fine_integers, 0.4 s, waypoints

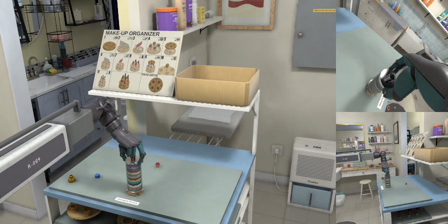R 666 -57 161, 1 1 -100, 8 -100 -1, 50, tips 14 14 122, 24 79 123, 6 79 123, -8 29 65, -17 31 57. Base. Camera -277 -718 775, 83 44 -35, 46 -89 -4
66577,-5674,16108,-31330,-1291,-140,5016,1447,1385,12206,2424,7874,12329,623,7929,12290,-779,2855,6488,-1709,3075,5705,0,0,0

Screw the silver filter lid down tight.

66594,-5595,16126,-30016,9554,29,3480,1764,2884,11909,2297,7136,12194,621,6892,12087,-870,2889,6308,-1669,3065,5720,-2,-2,1
